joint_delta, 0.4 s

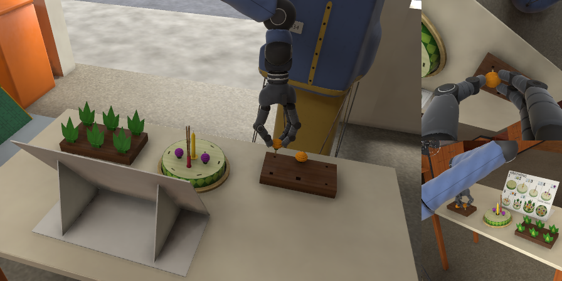R joints 117 18 -111 126 -58 -1 62, 604 91 898, 20 20 -96, -71 71 0, 22, tips 0 -23 176, 15 22 178, -15 21 177. Torso joints 565. Base. Camera 1451 359 1542, -69 -41 -60, -52 85 2

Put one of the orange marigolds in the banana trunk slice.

R505506502500496506506485t500516494i500487496m500488496 B500500500
